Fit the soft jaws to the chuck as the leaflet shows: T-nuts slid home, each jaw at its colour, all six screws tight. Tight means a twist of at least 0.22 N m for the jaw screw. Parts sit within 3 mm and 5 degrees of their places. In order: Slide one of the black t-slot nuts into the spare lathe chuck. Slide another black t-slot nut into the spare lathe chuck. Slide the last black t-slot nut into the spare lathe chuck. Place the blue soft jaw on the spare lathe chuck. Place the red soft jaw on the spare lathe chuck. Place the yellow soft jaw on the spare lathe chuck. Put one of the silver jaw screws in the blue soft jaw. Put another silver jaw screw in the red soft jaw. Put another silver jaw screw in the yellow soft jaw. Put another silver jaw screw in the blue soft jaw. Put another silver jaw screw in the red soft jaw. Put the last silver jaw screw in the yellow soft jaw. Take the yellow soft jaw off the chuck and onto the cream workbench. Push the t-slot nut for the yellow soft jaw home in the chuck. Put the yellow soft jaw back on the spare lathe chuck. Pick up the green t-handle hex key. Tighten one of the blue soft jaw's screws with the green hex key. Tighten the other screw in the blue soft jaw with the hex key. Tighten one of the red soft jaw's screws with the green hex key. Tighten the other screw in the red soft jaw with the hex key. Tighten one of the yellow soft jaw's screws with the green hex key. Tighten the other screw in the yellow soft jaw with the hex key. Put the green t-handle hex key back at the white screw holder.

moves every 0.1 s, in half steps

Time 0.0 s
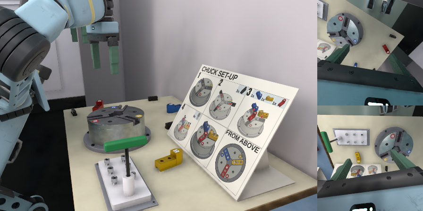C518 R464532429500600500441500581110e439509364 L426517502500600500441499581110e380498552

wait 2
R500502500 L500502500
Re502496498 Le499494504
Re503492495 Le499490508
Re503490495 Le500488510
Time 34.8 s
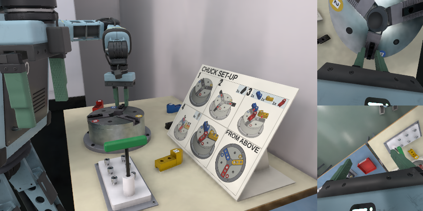C518 R460532343500600500500500600110e395474301 L463578491500600500401500515027e444505563

L510458500500506500500
L523450502498512500509
L548462508500524500500
L573486512500538500508e512486488
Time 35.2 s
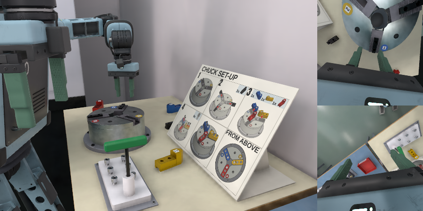C518 R459532343500600500500500600110e395473301 L469569491500600500403500525044e443501563

L593518512500550500500e523500478
L606544512500558498509e529518470
L610566515500562498500e534532462
L608578516500562498500e537538455
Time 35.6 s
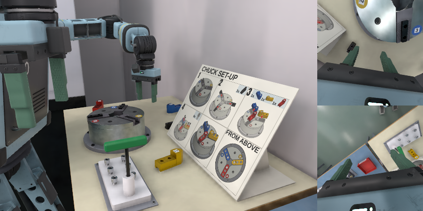C518 R460532343500600500500500600110e395473301 L491577494499600500422500563061e449504556

L600572515502554498500
L585560511502546498500
L560538508500534498500
L538522506500520498500
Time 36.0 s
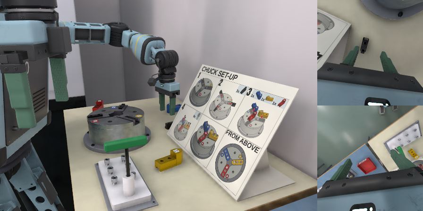C518 R460532343500600500500500600110e395473301 L510590497499600500449500586061e456511547

L517512503
hold
hold
L500500500
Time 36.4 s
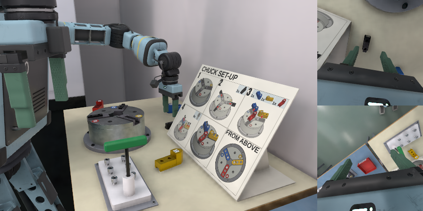C518 R459532343500600500500500600110e395473301 L512592497500600500452500587061e457513546

L500502500
L498516498
L493532497
L494534499
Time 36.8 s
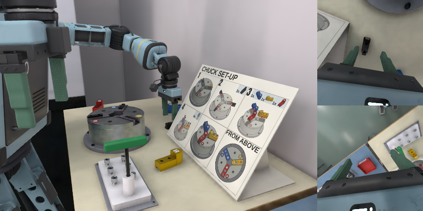C518 R460532343500600500500500600110e395473301 L511596497500600500452500587061e457514545

L498526500
L500520500
L500516500
hold
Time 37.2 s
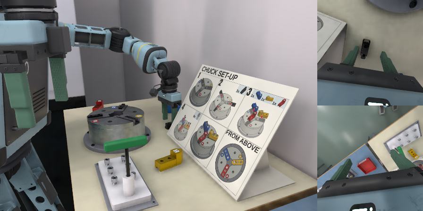C518 R460532343500600500500500600110e395473301 L511600497500600500451500587061e457517544

hold
L500500500500500500482
hold
hold
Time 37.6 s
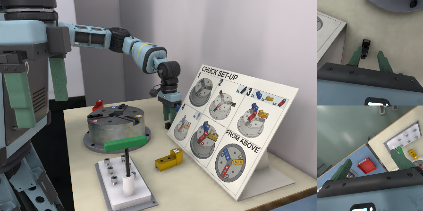C518 R460532343500600500500500600110e395473301 L511600497500600500451500587043e457517544

hold
L500500500500500500460
L500500500500500500460
L500500500500500500471
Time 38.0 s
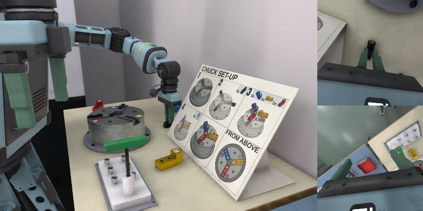C518 R460532343500600500500500600110e395473301 L511600497500600500451500587014e457517544

hold
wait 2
L500488500
L500470498500502500500
L496440489500508500500
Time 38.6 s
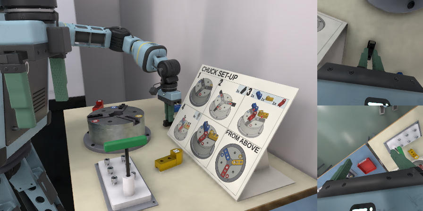C518 R460532343500600500500500600110e395473301 L511598497500600500452500588013e457516545

L488414476500518500500
L475398450500536500500
L463398427500552500500e511444484
L456416408500564500500
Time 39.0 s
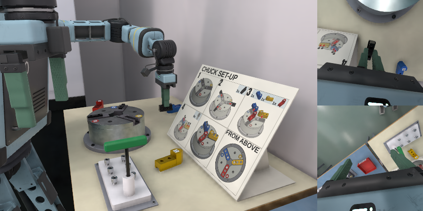C518 R460532343500600500500500600110e395473301 L506577487500600500476500597013e458505545

L451440397502572502500
L449468393502574502500
L451490395500572500500
L455506404498566500500
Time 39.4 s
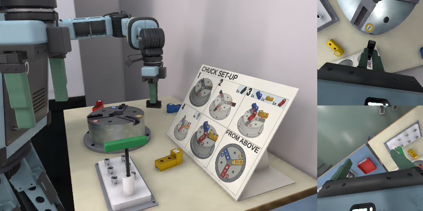C518 R460532343500600500500500600110e395473301 L495569464500600501531499595013e463501533

L459512418500558500500
L471510440500544500500
L484504464500526500500e507498472
L493502483498512500500e504494487
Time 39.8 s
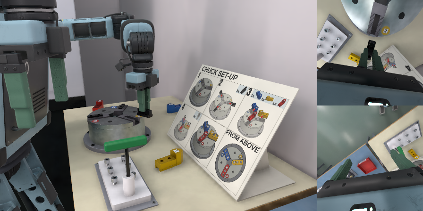C518 R460532343500600500500500600110e395473301 L488571450500600501561499579013e466502523

L497500496
hold
hold
L500514502
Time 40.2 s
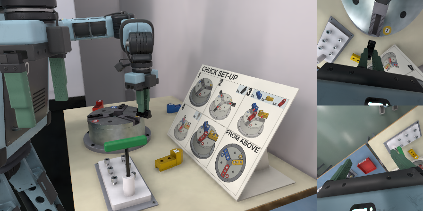C518 R460532343500600500500500600110e395474301 L488571449500600500563500578013e466502522

L501530506
L501534506
L499528504
L495520505
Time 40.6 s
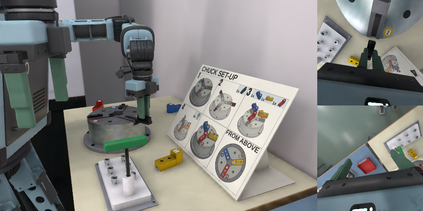C518 R460532343500600500500500600110e395474301 L488577450500600500562500578013e467505523

L491512506
L491506506
L493502505
hold
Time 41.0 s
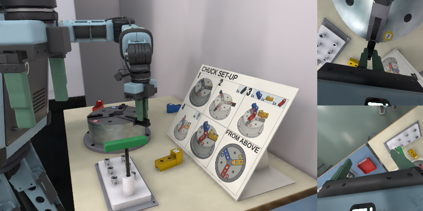C518 R460532343500600500500500600110e395474301 L487579451500600499562500578013e466506524

L496502503
L494504503
L495506505
hold
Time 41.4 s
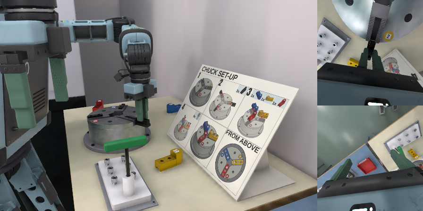C518 R460532343500600500500500600110e395473301 L487580451501600499562500578013e466506525

L493504505
L487500508
L482498513
L475498519
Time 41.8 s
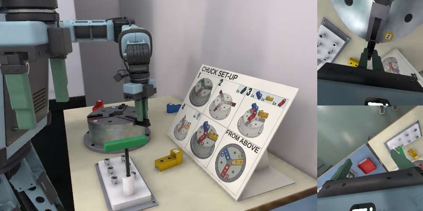C518 R460532342500600500500500600110e395474301 L486579452502600498563500578013e466506526

L466500526
L459504532
L459502534
L456504538
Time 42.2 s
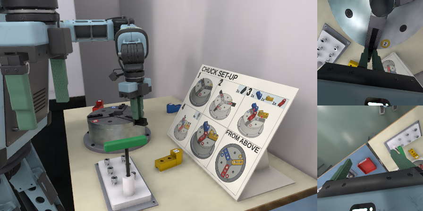C518 R460532342500600500500500600110e395474301 L482579455503600498562500578013e464506531

L459502534
L479502520
L490502510
hold
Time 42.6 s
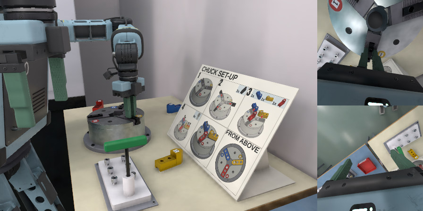C518 R459532343500600500500500600110e395474301 L475579460500600499562501578013e463506535

L499500504502500500500
hold
hold
L500500500500500500514
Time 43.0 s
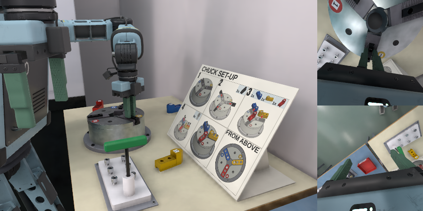C518 R459532343500600500500500600110e395474301 L475579460500600500562500578013e463506535

hold
hold
L500496500
L500484500
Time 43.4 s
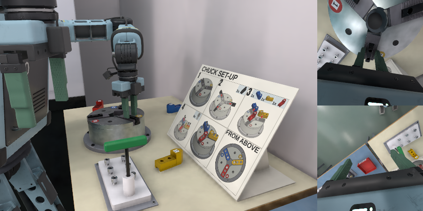C518 R460532343500600500500500600110e395474301 L475579460500600500562500578027e463506535

L502474502500500500505
L506476511500496500500
L515484526500490500505
L528492554500480500500
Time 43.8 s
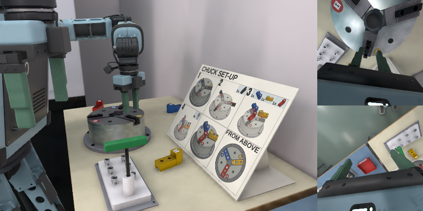C518 R459532343500600500500500600110e395474301 L477574463500600500559500580037e461503537

L540498578500472500505
L549500595500462500500e464494561
L552500602500454500505e462494560
L555500604500450500500e461498556
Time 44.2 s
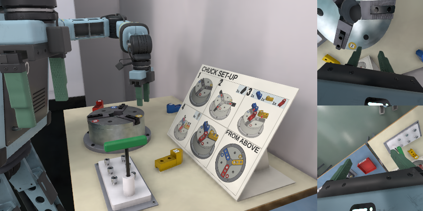C518 R460532343500600500500500600110e395474301 L487574483500600500534500594047e454502551

L553504606500450500506
L555510606500450500500
L555522606500448500505
L555534606502448500500
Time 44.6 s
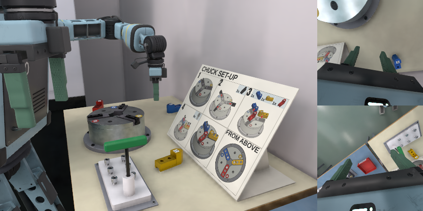C518 R459532343500600500500500600110e395474301 L499577506500600499496501600058e446505560

L555540606502450500500
L555544606500450500500
L557540606500452498500e500516498
L551532597502460498500
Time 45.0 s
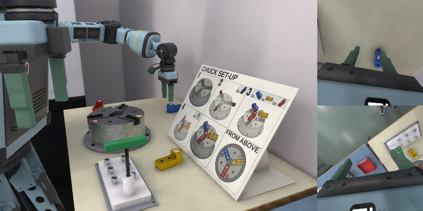C518 R459532343500600500500500600110e395473301 L512586530499600500458500591058e445509562

L545524583502468498500
L533520559500478500500
L522510535500488500500
L511504514
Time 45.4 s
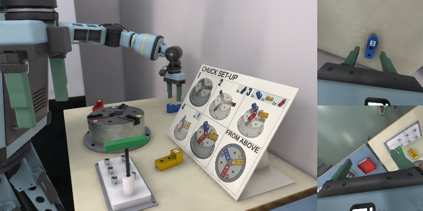C518 R460532343500600500500500600110e395473301 L519590544499600500442500582058e447512559

L503502504502498498500
hold
L500498500500500500500
hold
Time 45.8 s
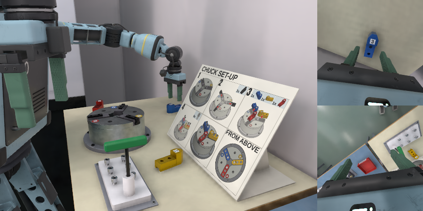C518 R459532343500600500500500600110e395473301 L519590545500600500442500581058e447512559

hold
L498512498
L496524499
L494536499
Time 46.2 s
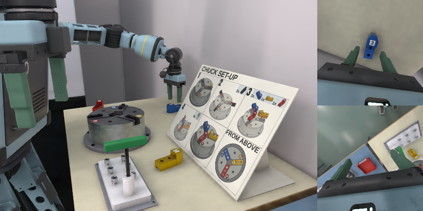C518 R459532343500600500500500600110e395473301 L519593545500600500442500581058e447514559

L496542499
L498540498
L500528500
L500520502
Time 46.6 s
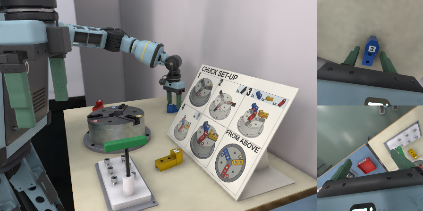C518 R460532343500600500500500600110e395473301 L518601544500600500442500581058e448518557

L500514500
hold
L500502500
L500500500500500500483
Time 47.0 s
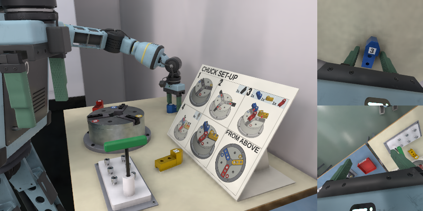C518 R460532343500600500500500600110e395473301 L518603544500600500442500581058e448518557

hold
hold
hold
L500500500500500500460
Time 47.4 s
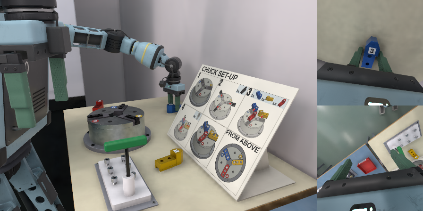C518 R460532343500600500500500600110e395473301 L518603544500600500442500581034e448519557

hold
hold
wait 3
L498492500
L495478497
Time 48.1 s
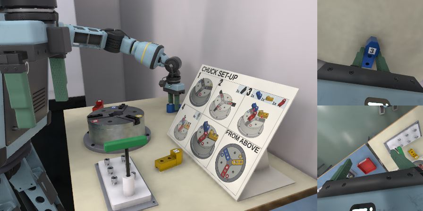C518 R460532343500600500500500600110e395473301 L518602544500600500442500581032e448518557

L487454486500496500500
L473434472500492500500
L458416455498486500500
L445406441498482500500e467448534
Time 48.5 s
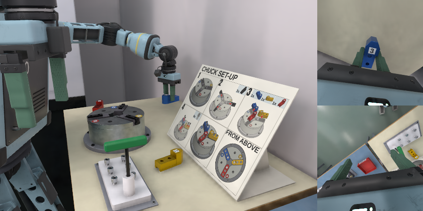C518 R460532343500600500500500600110e395473301 L511586537501600500435500576032e443511563

L435406432500478502500e471450530
L430416427500474502500e474462523
L430436425498468502500e482474513
L432452427498464502500e489478506
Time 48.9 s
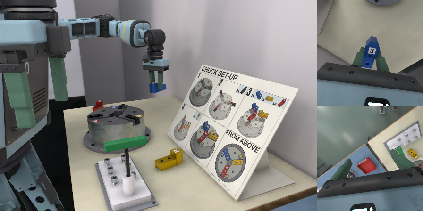C518 R459532343500600500500500600110e395474301 L496569521501600500420500560032e437502569

L430478427498464502500e496488503
L430492425498464502500e504494497
L430498425498464502500e509496492
L432496425500466500500
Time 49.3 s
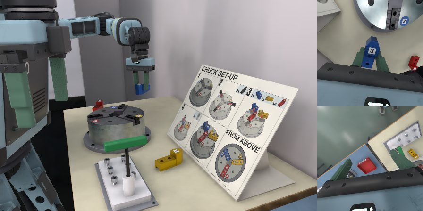C518 R460532343500600500500500600110e395473301 L481567505500600500407500536032e437500568

L430500425500470500500
L433502429498474502500
L440500437498480502500
L450500448500484500500
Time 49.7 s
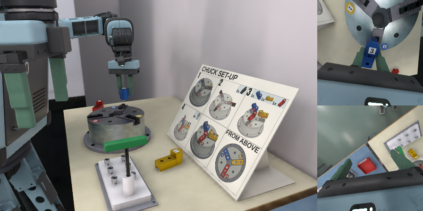C518 R460532343500600500500500600110e395473301 L467567490500600500402500519032e442500563

L465500463500490500500
L480498479498494502500
L492498491
L497500496500498500500
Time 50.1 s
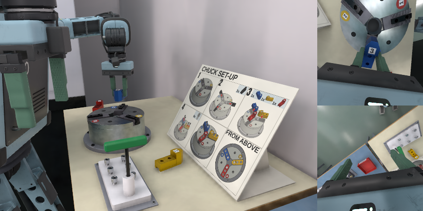C518 R460532343500600500500500600110e395473301 L463567486500600500401500515032e445500561

L500500500
hold
L500500500
L500514498e503500495
L499530496e507508495
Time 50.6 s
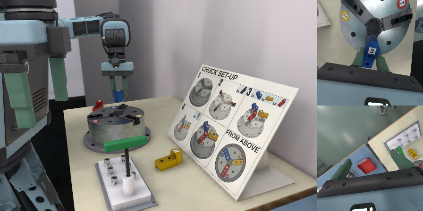C518 R459532343500600500500500600110e395473301 L463569486500600500401500515032e446500560

L500532498e505514495
L500528500
L500520500
L498518500500498500500
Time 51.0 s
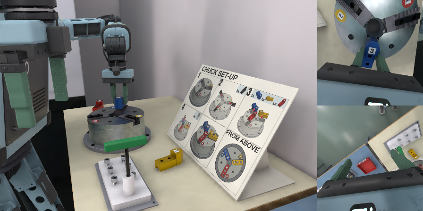C518 R460532343500600500500500600110e395473301 L463575486500600500401500515032e447503559

L500514500
L500512500
hold
hold
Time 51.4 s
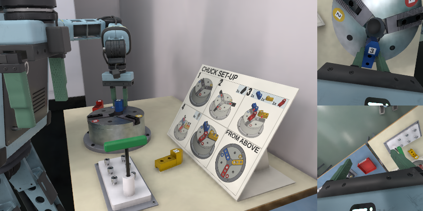C518 R459532343500600500500500600110e395473301 L463577486500600500401500514032e447504559

hold
L500502500500500500515
L500500500500500500514
L500498500
